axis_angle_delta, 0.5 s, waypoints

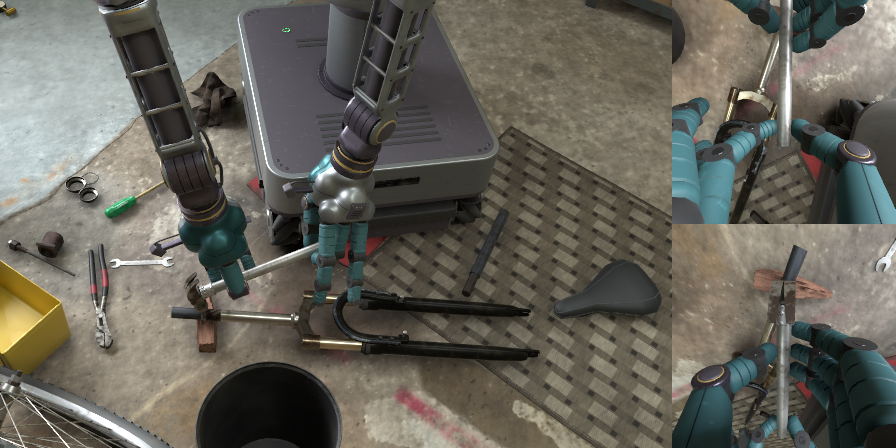R 472 -364 162, -3 19 -98, -98 -17 -1, 16, tips 0 -24 231, 37 21 234, 0 20 234, -37 19 235. L 446 -190 196, 5 -25 -97, -99 -17 -1, 14, tips 0 23 231, 37 -124 232, 0 -19 234, -37 -135 229. Camera 1372 -421 1402, -62 18 -76, 20 98 7

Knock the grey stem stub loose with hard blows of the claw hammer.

right position: -0.4 -0.1 2.9; rotation: -0.98 -0.19 -0.04 8.8; gripper: 0.1; thumb: 0.0 1.8 -0.7; index: 0.0 -1.0 -0.4; middle: 0.0 -0.8 -0.3; ring: 0.0 -1.1 -0.4
left position: 0.0 -0.1 0.0; rotation: -0.81 0.37 -0.45 0.2; gripper: 0.0; thumb: 0.0 -1.7 -0.7; index: 0.0 -0.1 0.0; middle: 0.0 2.7 -1.2; ring: 0.0 -0.8 -0.5
